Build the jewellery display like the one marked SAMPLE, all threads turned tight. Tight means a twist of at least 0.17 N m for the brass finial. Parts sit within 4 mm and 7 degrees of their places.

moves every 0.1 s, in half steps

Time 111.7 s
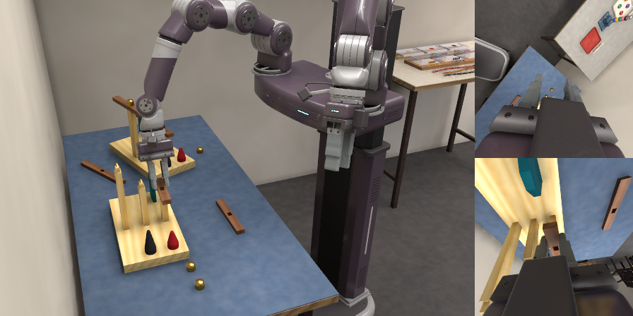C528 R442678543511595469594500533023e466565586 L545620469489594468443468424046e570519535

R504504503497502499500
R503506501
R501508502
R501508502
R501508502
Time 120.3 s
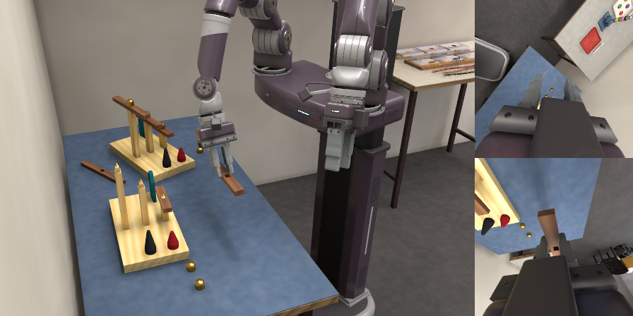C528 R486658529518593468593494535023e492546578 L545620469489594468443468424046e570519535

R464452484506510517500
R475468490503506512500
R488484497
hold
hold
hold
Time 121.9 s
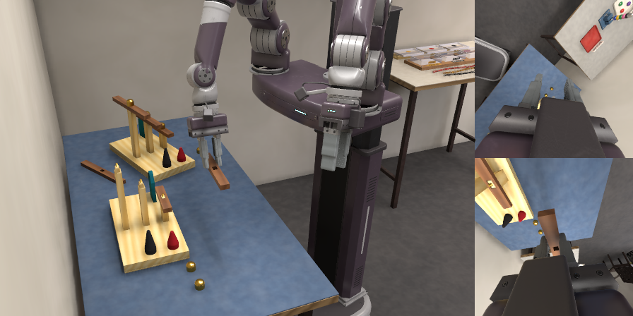C528 R478652528510595470595500532023e489541582 L541620470488594468444467424046e565519537

B531459502
B536453502
B537451502
B536452502
B533457502
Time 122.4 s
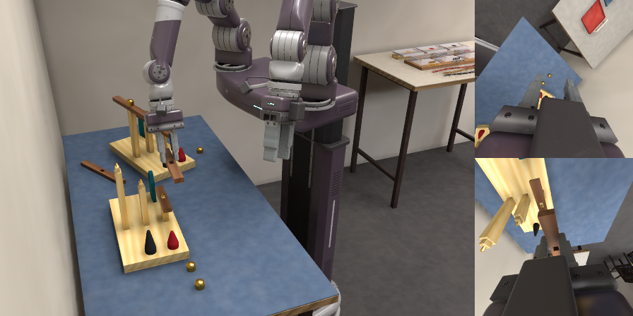C528 R447653537511595470594500533023e461541590 L512620480489594468444468424046e537519546

B528464502
B521473501
B512485500
hold
hold
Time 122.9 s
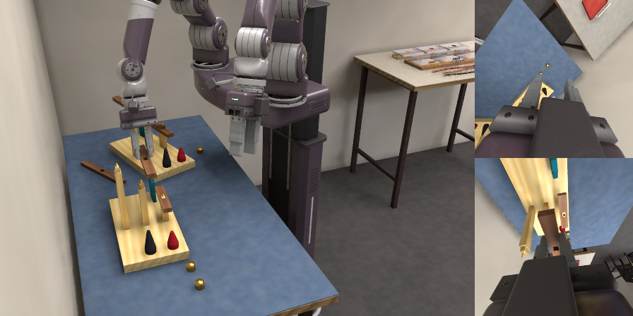C528 R433653542511595470594500533023e447541595 L497620485489594468444468424046e522519551

hold
hold
hold
hold
hold
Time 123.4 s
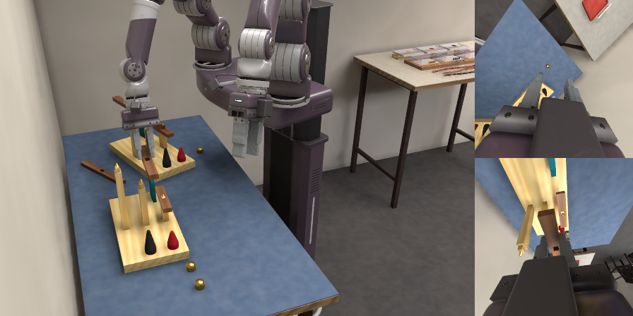C528 R434653541511595470594500533023e447541595 L498620484489594468444468424046e523519550

hold
hold
hold
R501506502
R501514502
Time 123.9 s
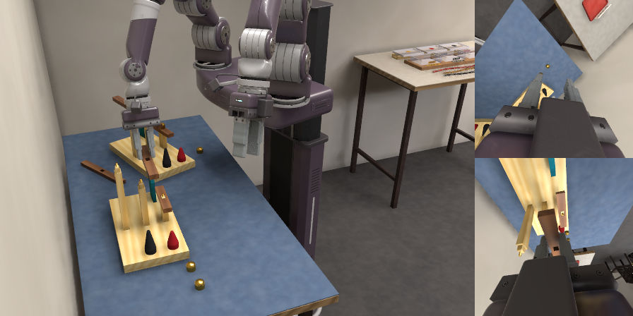C528 R434653541511595470594500533023e447542594 L498620484489594468444468424046e523519550

R503522501
R503524501
R503524501
R502522504
R501514502
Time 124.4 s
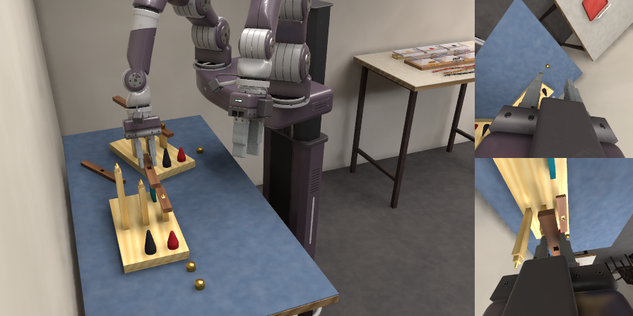C528 R435660541511595470594500533023e445546591 L498620484489594468444468424046e523519550

R501506502
hold
hold
hold
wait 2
R494500501
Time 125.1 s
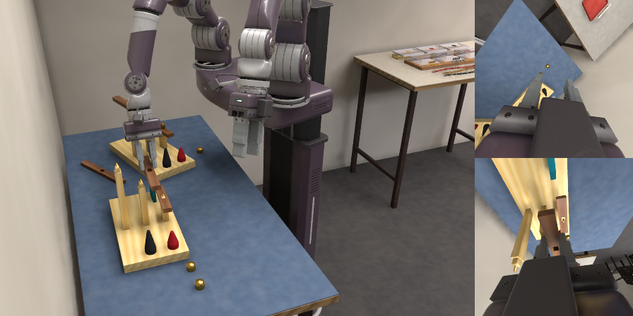C528 R435661541510595470594500533023e445547591 L498620484489594468444468424046e523519550

R488500499
R483500497
R479500497
R478502495497502499500
R480502496
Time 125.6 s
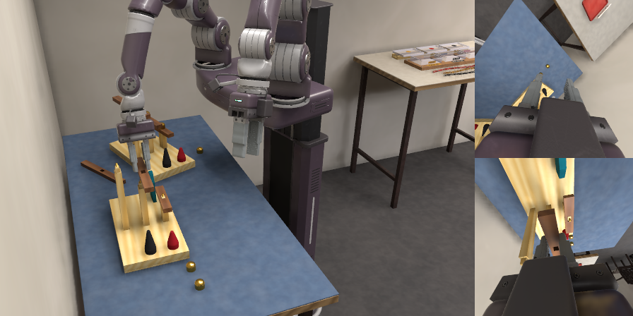C528 R430662539511595469595499532023e442549590 L498620484489594468444468424046e523519550

R488502499
R494498501
hold
hold
R501500502
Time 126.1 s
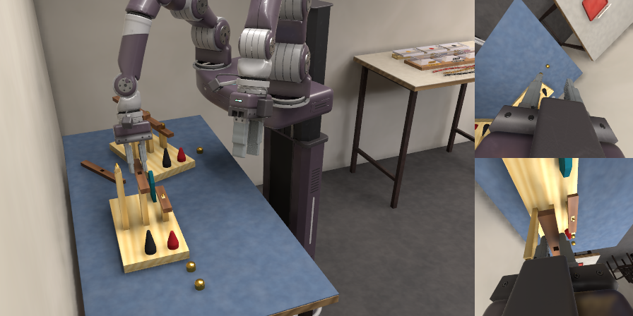C528 R428662539511594469595500532023e441550591 L498620484489594468444468424046e523519550

hold
hold
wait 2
R499500503
R499504503
R499506503502500499500
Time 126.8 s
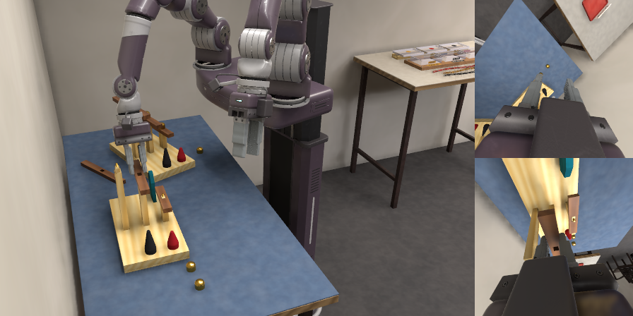C528 R428663539511595469595500532023e441550590 L498620484489594468444468424046e523519550

R501508502
R501508502
R501508502
R499508503
R501510502
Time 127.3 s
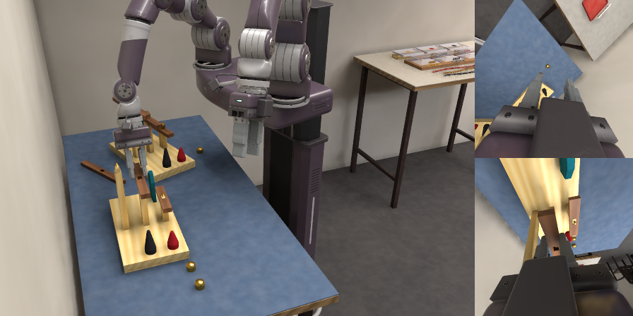C528 R428666539511595470595499532023e441552589 L498620484489594468444468424046e523519550

R501510502
R502508504
R500508504
R499508503
R501508502
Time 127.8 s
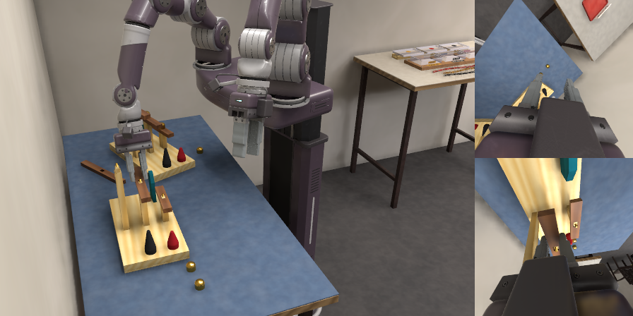C528 R428669539511595470595499532023e440555588 L498620484489594468444468424046e523519550

R501508502
R501506502
R501498502
R502498504
hold
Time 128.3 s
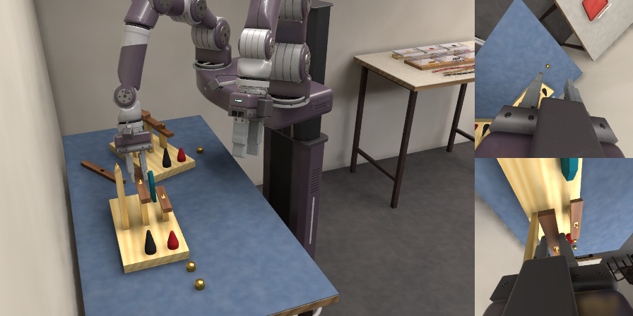C528 R428669539511595470595499532023e440555588 L498620484489594468444468424046e523519550

hold
hold
hold
R501498502498500501525
hold
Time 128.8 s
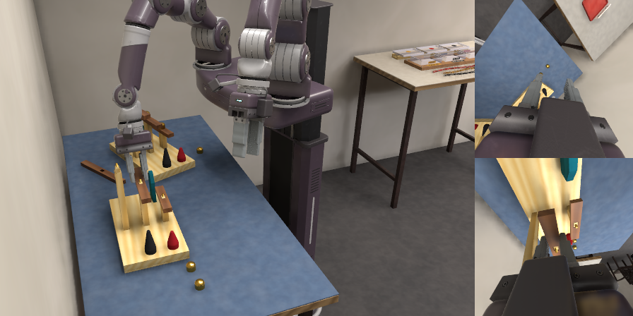C528 R428669539511595469595499532040e440555588 L498620484489594468444468424046e523519550

hold
R499498503
hold
R500494504
R499486507
R495476513501496502500
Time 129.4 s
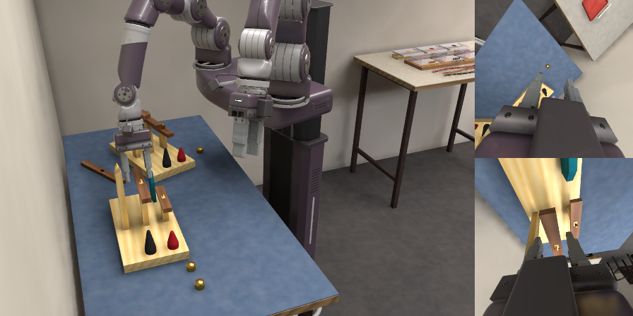C528 R428667539511595469595500533048e440554588 L498620484489594468444468424046e523519550

R492468521504490503500
R488464532505480506500
R484466541505470511500
R477474546507458514500
R475484549509450515500
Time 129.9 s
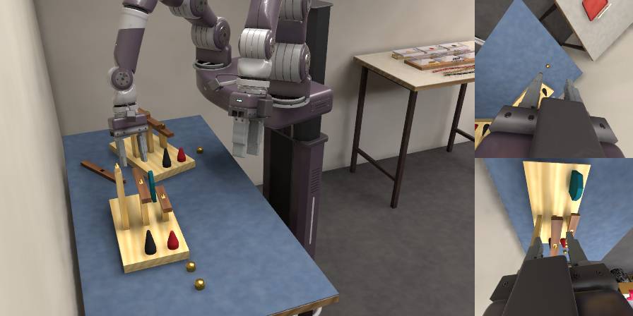C528 R423659549509597478580507560048e439546595 L498620484489594468444468424046e523519550

R473490550512446516500
R474496552512446516500
R474502552511444515500
R473506550510444513500
R473512550512444512500
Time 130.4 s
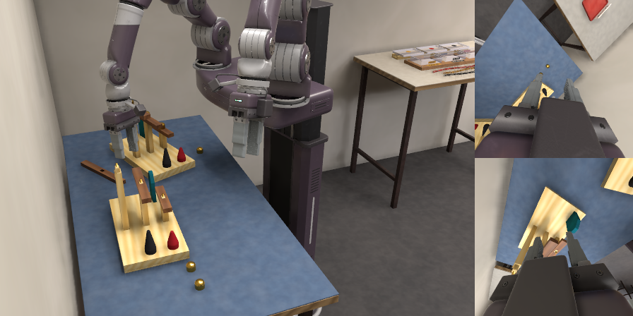C528 R416660561505599489544507590048e437545598 L498620484489594468444468424046e523519550

R473516550512444512500
R473520550511446510500
R474520548513446509500
R473520546513444509500
R473518546512444507500
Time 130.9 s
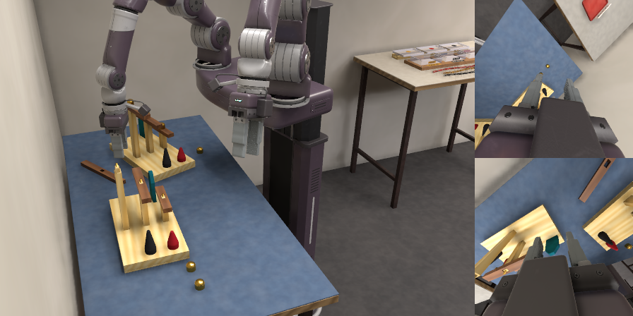C528 R409665573499600501494499600048e433547599 L498620484489594468444468424046e523519550

R473518546511444506500
R475518545513444505500
R474516543513444505500
R476514542512444503500
R476514542512444503500
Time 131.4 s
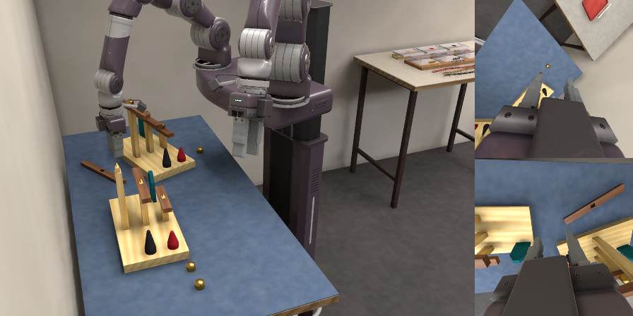C528 R402670584493599510445488583048e429550601 L498620484489594468444468424046e523519550

R475516541513446500500
R482512528511460499500
R493504514505482502500
R500498504
hold
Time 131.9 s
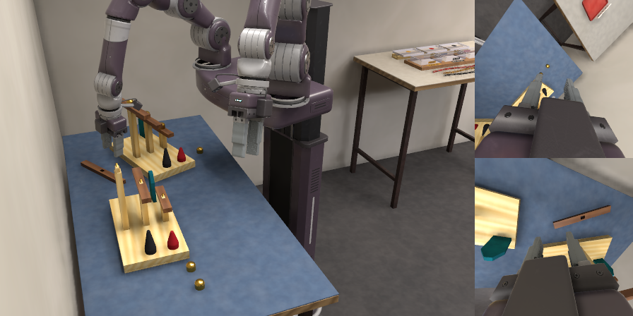C528 R399672589490598514427483567048e426552601 L498620484489594468444468424046e523519550

hold
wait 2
R500498500
hold
hold
R498500505500496500500
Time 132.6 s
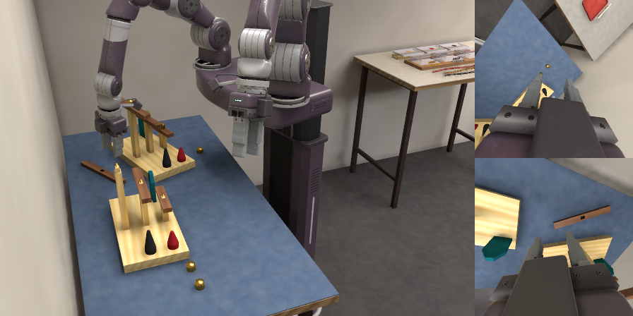C528 R399672589490598514428483567048e427552601 L498620484489594468444468424046e523519550

R491506518504476500500
R481512531510456498500
R478514537514446498500
R478514537514444498500
R480514534514444498500
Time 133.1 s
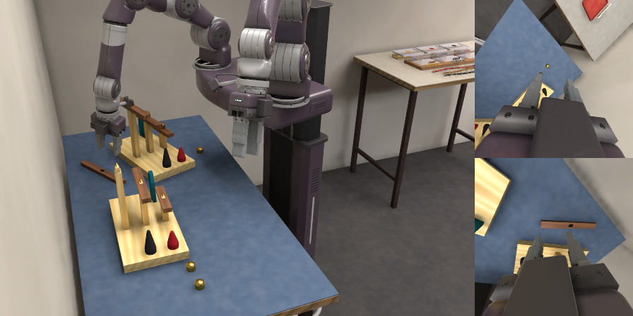C528 R394675596485597518406480529048e423555603 L498620484489594468444468424046e523519550

R480514534514444496500
R480514532514446496500
R481516531514446496500
R480516529514446496500
R482518528514444496500
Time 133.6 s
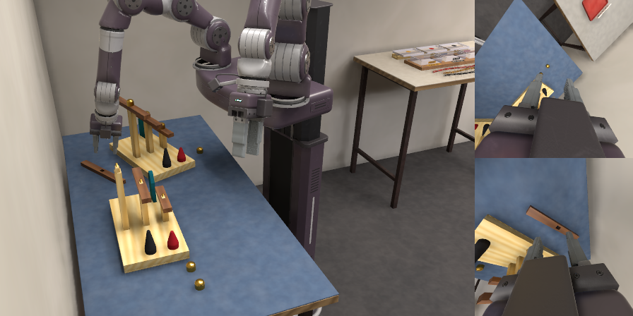C528 R388680604480596521404485478048e419559605 L498620484489594468444468424046e523519550

R484518527515444495500
R484518527515446495500
R485518525513448494500
R486518522513448494500
R491520518511456495500
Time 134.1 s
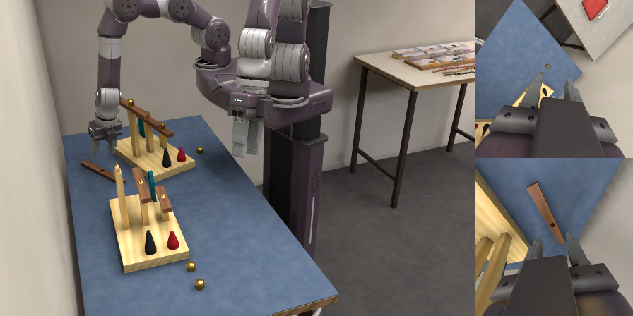C528 R384685610475594521426495433048e415564608 L498620484489594468444468424046e523519550

R492520515509466496500
R496518511505478497500
R498516505504488498500
R499510503
R501506502
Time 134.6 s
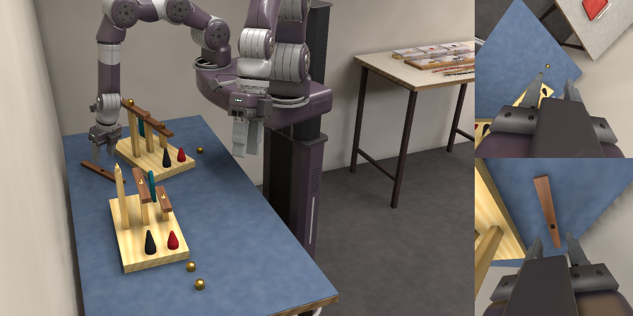C528 R383690612474594522436500423048e413568609 L498620484489594468444468424046e523519550

hold
hold
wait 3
R503512501
R503528501500498500500
R504544503
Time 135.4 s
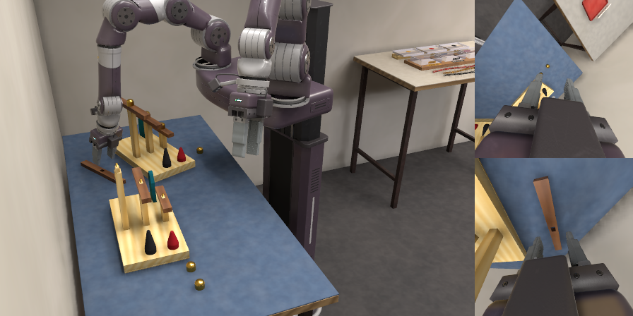C528 R383693612474594522436500423048e413571608 L498620484489594468444468424046e523519550

R503554501
R504556503e487554491 Le500500500
R503548501500500500500
R501530502
R500514500
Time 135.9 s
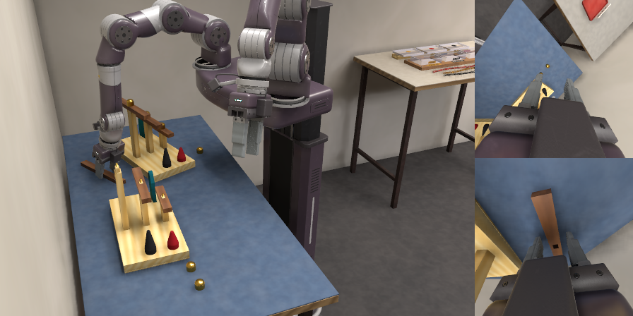C528 R384706612474594522436501423048e410583607 L498620484489594468444468424046e523519550

hold
R503500501
hold
hold
hold
R501498502500500500460
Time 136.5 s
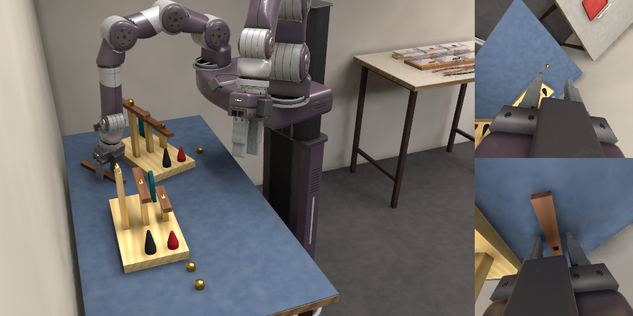C528 R384707612474594522436500423048e410584607 L498620484489594468444468424046e523519550

R501498502500500500460
R501498502500500500460
R501500502500500500477
hold
hold
R503494501
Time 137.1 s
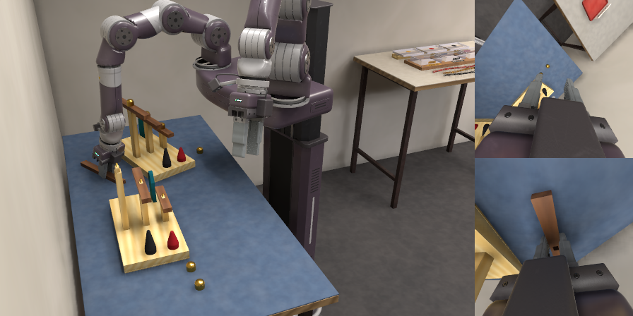C528 R384707612474594522436500423023e410584607 L498620484489594468444468424046e523519550

R503488501
R500474500498502501500
R500460500497508504500
R500448496495516504500
R498444490494526507500
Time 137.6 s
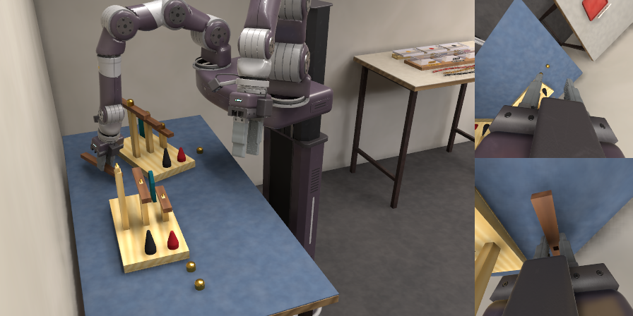C528 R383697611473594521430497428023e412577607 L498620484489594468444468424046e523519550

R496446486492538511500
R496454482488546512500
R497460479486550513500
R499462478486552513500
R499462478486554513500
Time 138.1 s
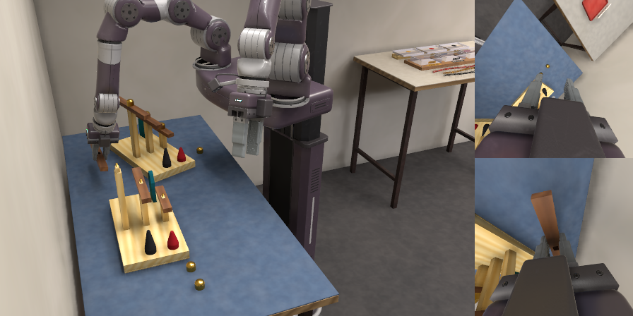C528 R382686605472593523408481466023e416567605 L498620484489594468444468424046e523519550

R501462478484554512500
R503462474484554512500
R506462475483552510500
R508462474483552510500
R510464473483554510500
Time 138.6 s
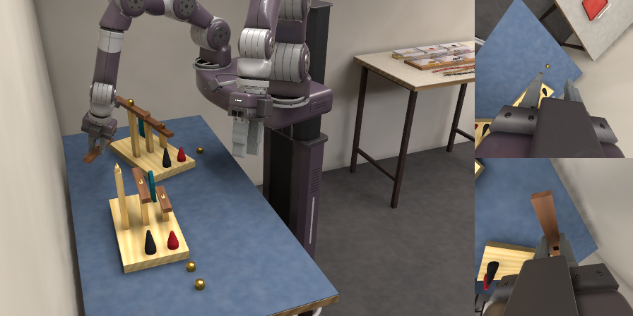C528 R383676598474594522406470517023e421560604 L498620484489594468444468424046e523519550

R511464471484554508500
R512462470484552508500
R512462470482552509500
R517464470481554507500
R518464467482552504500
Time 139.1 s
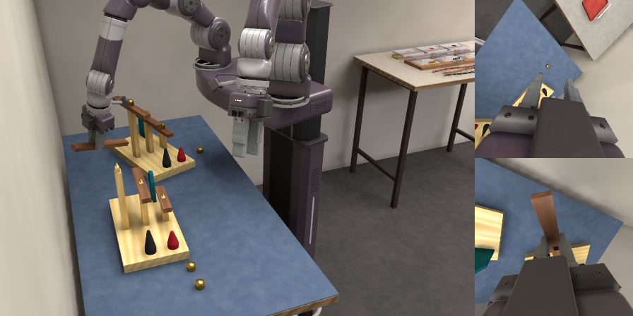C528 R387667590477595520429470564023e426553603 L498620484489594468444468424046e523519550

R520464466482552504500
R519462465481552502500
R522462463481554502500
R518470472485542501500
R510486489493520499500
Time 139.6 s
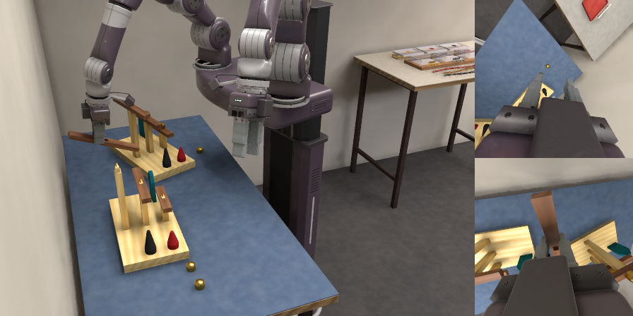C528 R391658581482597514464480591023e431547603 L498620484489594468444468424046e523519550

R502496499
hold
hold
R513482485492522502500
R522466467485544501500
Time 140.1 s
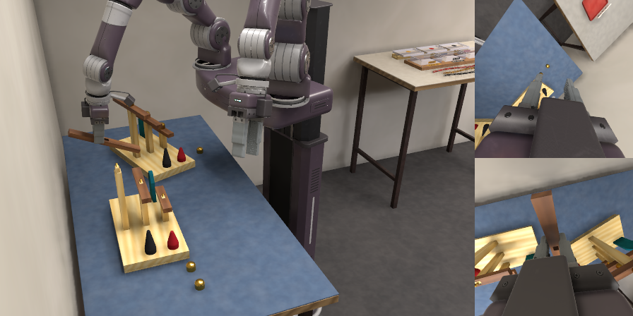C528 R392656578484598512474484595023e432546603 L498620484489594468444468424046e523519550

R529460458481554498500
R531460457480554496500
R532460456480554494500
R532460454481552491500
R533462453481552491500
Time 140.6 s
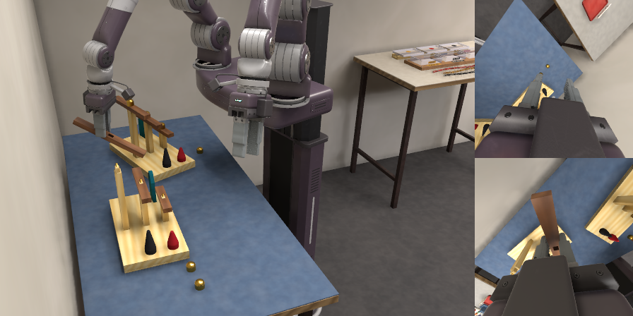C528 R400646566492600502522500598023e437541603 L498620484489594468444468424046e523519550

R534468451481552489500
R536474450481554487500
R536482450481554487500
R538488449482552484500
R540490448481550483500
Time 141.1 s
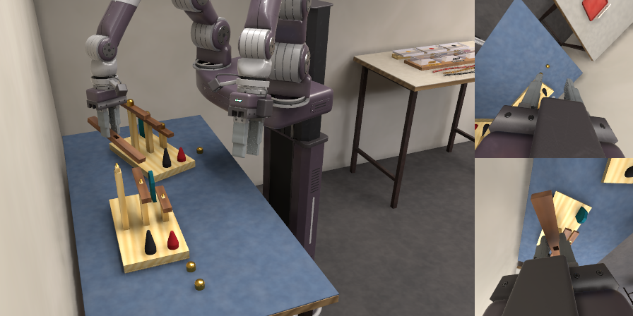C528 R410641553501599488566509575023e441539602 L498620484489594468444468424046e523519550

R542490447482550480500
R542488449482550480500
R539494451484546479500
R535500457486542480500
R529512467488532484500
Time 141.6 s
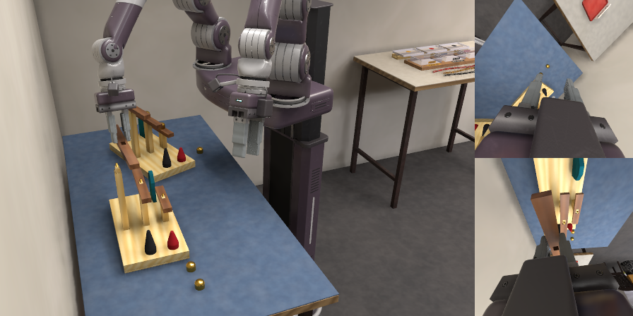C528 R420640539509596472592503540023e443539600 L498620484489594468444468424046e523519550

R520520477490522489500
R510524489495512494500
R505522497
R503516501
R501508502
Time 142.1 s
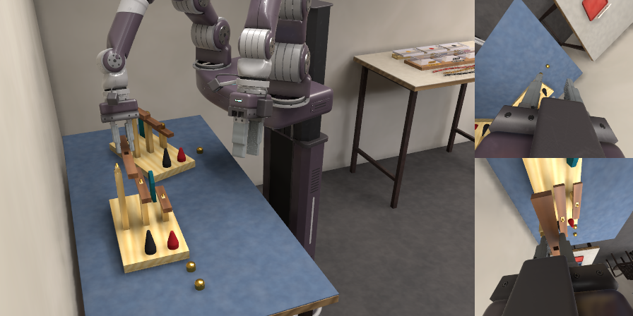C528 R422646537511594468594500533023e443543597 L498620484489594468444468424046e523519550

hold
R500500504
hold
hold
hold
R496498500
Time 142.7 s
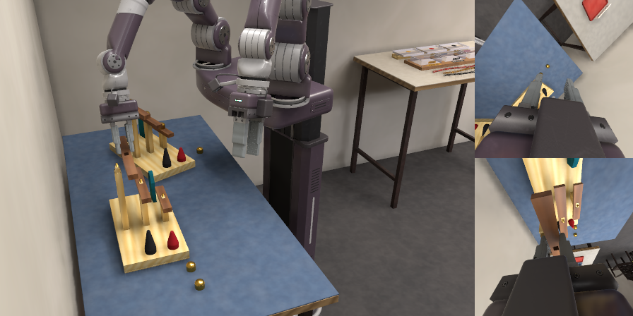C528 R422646537511594468594500533023e442543597 L498620484489594468444468424046e523519550

R490500498
R483502497497500499500
R479502497
R476502496
R479502497
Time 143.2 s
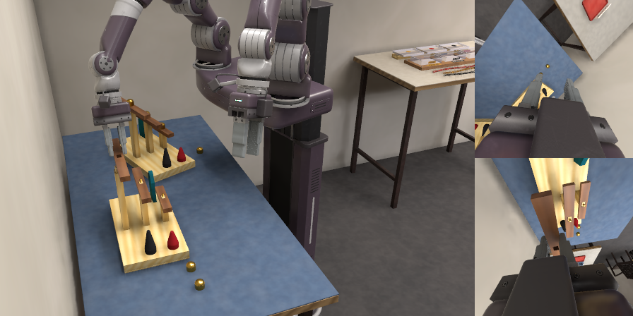C528 R417647535512594468594500533023e439546596 L498620484489594468444468424046e523519550

R486502498
hold
hold
R501498502
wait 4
R501500502
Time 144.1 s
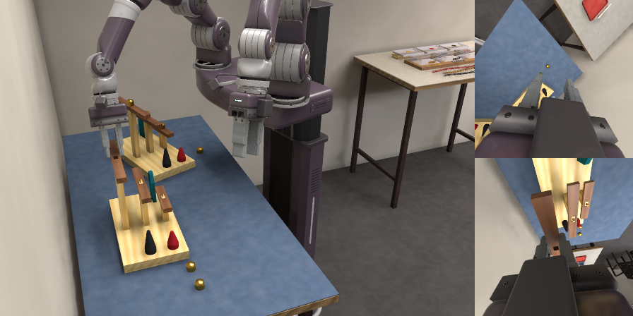C528 R415647534511594467594500533023e438547596 L498620484489594468444468424046e523519550

R503504501
R504506503
R502508504
R499508503
R499508503
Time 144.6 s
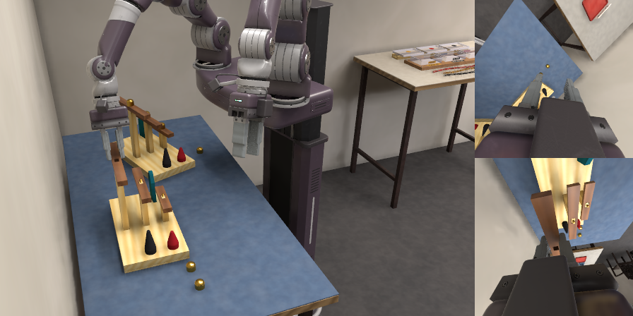C528 R415650534511594467594500533023e438548595 L498620484489594468444468424046e523519550

R501508502
R501508502
R502508504
R502510504
R502510504502500499500
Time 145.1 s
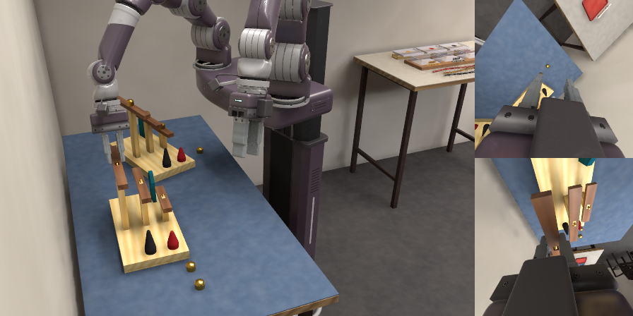C528 R415652534511594467594500533023e437550594 L498620484489594468444468424046e523519550

R501508502
R501508502
R501508502
hold
R502498504500500500500
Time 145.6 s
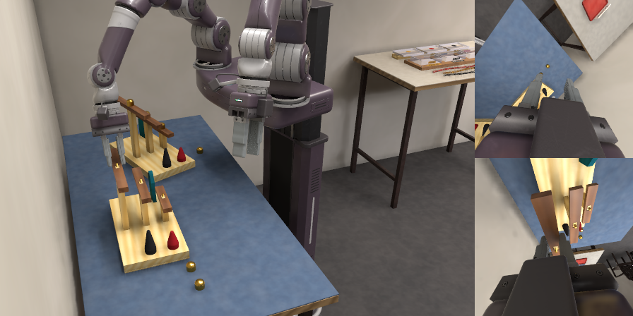C528 R415654534512594468594500533023e437551593 L498620484489594468444467424046e523519550

hold
hold
hold
hold
hold
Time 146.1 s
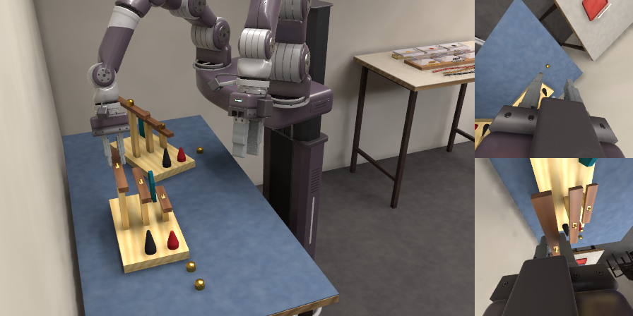C528 R416654534512594468594500533023e437551593 L498620484489594468444468424046e523519550

R499498503500500500517 L501498502500500500504
hold
hold
hold
R500494504 L498502505
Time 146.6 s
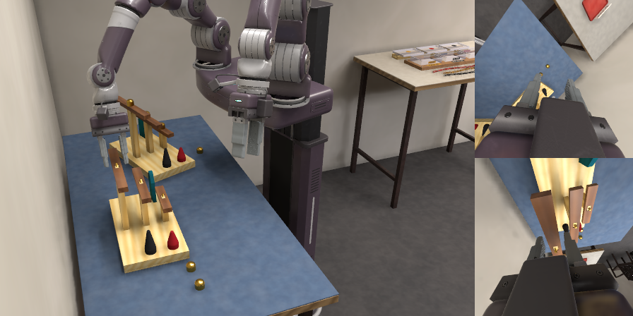C528 R415654534512594468594500533040e437551593 L498620484489594468444468424050e523519550

R501488506 L492514506502502499500
R498478514 L482532509504504498500
R493468528501500502500 L474550510506506499500
R486462546502500504500 L464568513510508498500
R482458566505502506500 L457582516512510497500
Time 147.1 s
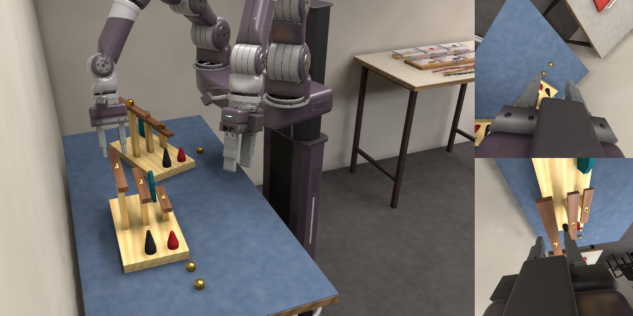C528 R414648540510594468594501533040e438545598 L493631486489596474441473424050e517523542

R477460584506502508500 L451592518512510497500
R475468598509502509500 L451596518512510497500
R472474606510504511500 L453596518511512495500
R471474608510504513500 L453598518511512495500
R471474608510504513500 L455598517513512494500
